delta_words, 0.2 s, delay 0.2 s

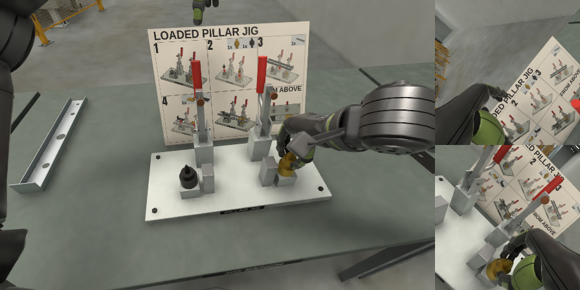R 155 344 282, 1 100 4, -31 -4 95, 20, tips 16 29 124, 24 63 125, 6 64 125, -10 43 56, -22 42 51. L -23 116 464, 0 100 0, -19 0 -98, 96, tips 15 12 123, 23 -106 124, 6 -106 125, -10 -40 66, -21 -39 60. Base. Head 11 47. Camera 448, 0 73 68, 100 0 0

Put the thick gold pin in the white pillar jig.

R down 9 close 15t501513496i499493498m500492497r500500500l500500500 L right 0 tipaway 0t500500500i500500500m500500500l500500500 B500500500
